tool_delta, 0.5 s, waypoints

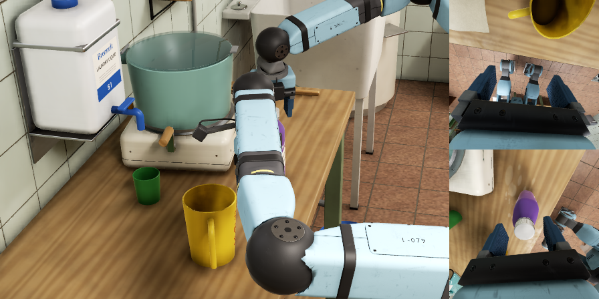R 75 762 1566, -2 99 14, 98 0 19, 65. L 26 723 1203, 0 100 0, 29 0 96, 94. Camera 953, -2 48 88, 100 5 0

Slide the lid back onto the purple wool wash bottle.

R503527436500500500500 L500500500
